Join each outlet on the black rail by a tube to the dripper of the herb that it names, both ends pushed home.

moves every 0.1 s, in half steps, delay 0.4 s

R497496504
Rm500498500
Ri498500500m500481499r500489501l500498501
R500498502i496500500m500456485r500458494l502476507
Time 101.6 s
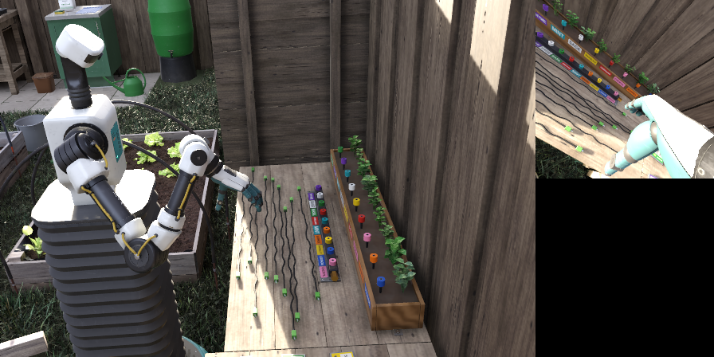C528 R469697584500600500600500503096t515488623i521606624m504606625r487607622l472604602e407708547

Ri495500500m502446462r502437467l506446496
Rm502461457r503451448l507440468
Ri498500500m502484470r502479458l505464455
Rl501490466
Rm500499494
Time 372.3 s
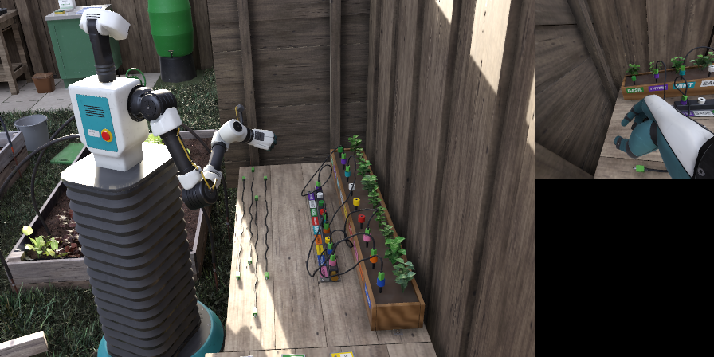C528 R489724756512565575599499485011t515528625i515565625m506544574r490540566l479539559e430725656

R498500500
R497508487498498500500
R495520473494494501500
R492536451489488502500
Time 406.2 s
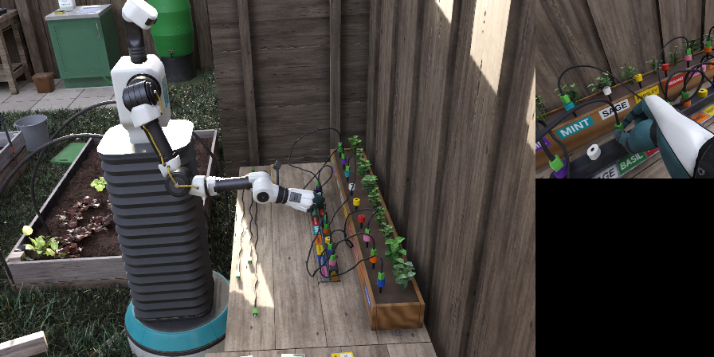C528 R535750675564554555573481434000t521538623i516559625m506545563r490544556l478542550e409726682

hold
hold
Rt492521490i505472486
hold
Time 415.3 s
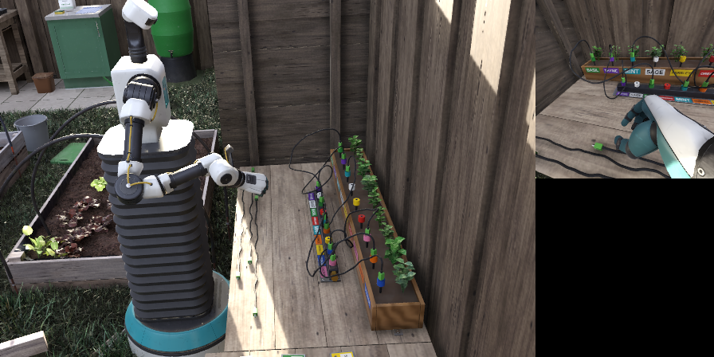C528 R477746693502576565600499498010t516529624i515565625m507543574r490540566l479539560e372714649

hold
R502496502
hold
R501500513
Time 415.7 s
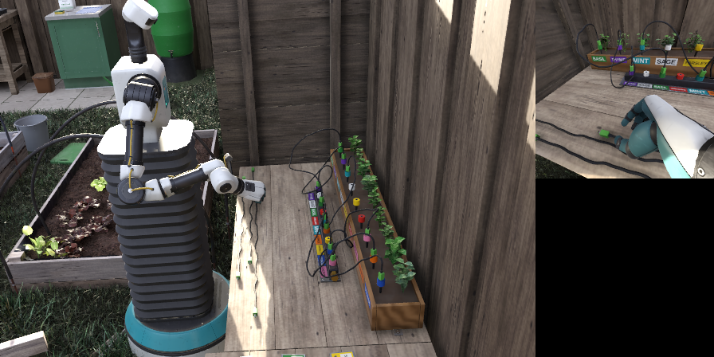C528 R476753696500577564600500500010t516529624i515565625m507543574r490540566l479539560e371719656

R503510527
R505518544
R505526556
R506530552
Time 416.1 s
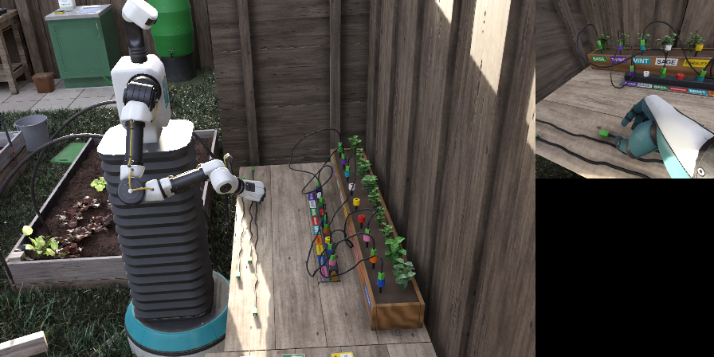C528 R476753697500577564600500500010t516529624i515565625m507543574r490540566l479539560e371720657

R505528534
R507520514
R510512502
R508506500
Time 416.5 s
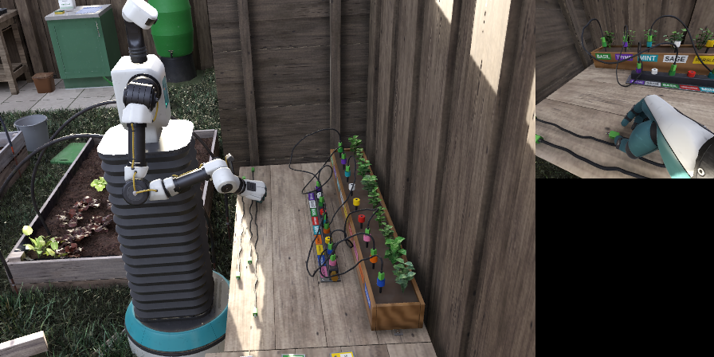C528 R477758706500576564600500500010t516529624i515565625m507543574r490540566l479539560e372728673

Rt499500500
hold
hold
hold
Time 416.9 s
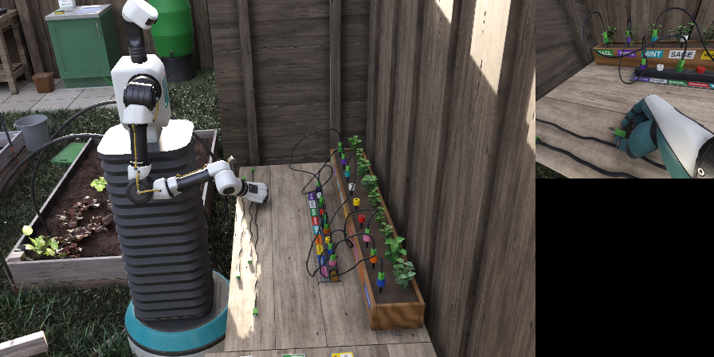C528 R478762707500576564600500500010t516529624i515565625m507543574r490540566l479539560e374729677

R502498502
hold
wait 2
R500500502t500504500i500497500
hold
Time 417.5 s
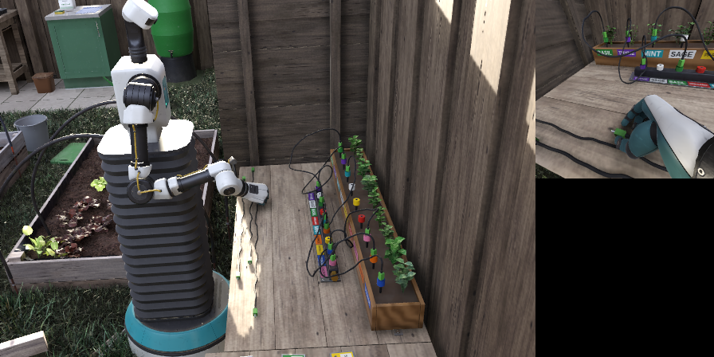C528 R479762708500577564600500500010t515529624i515565625m507543574r490540566l479539560e374729677

Rt500504500i500496500
Rt500503500i500496500
Rt500503500i500496500
Rt500503500i500496500
Rt501504499i501496499
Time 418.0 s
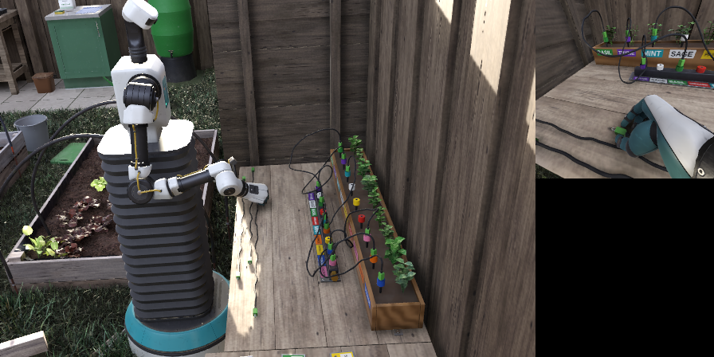C528 R479762708500577564600500500005t515532624i515562625m507544574r490540566l479539560e374729677

Rt502514495i503486494m500500497r500500498l500500498
Rt503524490i505477489r500500497l501500497
Rt503526489i505475488m500500497r500500497
Rm500500497r500500497l501501497
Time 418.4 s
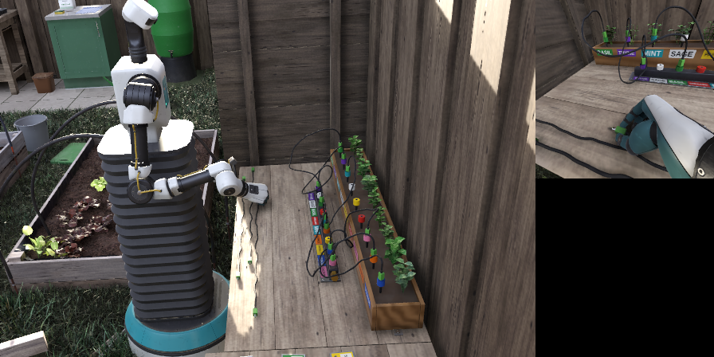C528 R479762708500576564600500500002t515534624i516559626m506544574r490540566l479539560e374729677

Rm500500497r500500497
Rm500500497r500500497l500500498
Rm500500497r500500497l500500498
hold
